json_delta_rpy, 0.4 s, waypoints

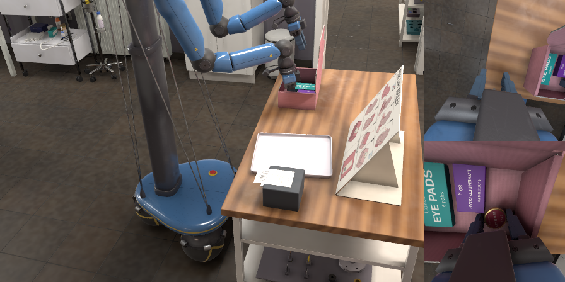R 527 -34 19, 17 0 -98, 25 -97 5, 52. L 529 279 123, 34 -1 -94, -2 -100 0, 36. Base. Camera 738 -1763 990, -26 79 -56, 96 27 -8

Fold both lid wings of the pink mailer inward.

{"right": {"position": {"x": -1.9, "y": -0.5, "z": 0.0}, "rotation": {"roll": -0.1, "pitch": 0.2, "yaw": 0.0}}, "left": {"position": {"x": -0.1, "y": -0.1, "z": 0.4}}, "base": {"forward": 0.1, "left": 0.0, "turn_left": 0.0}}
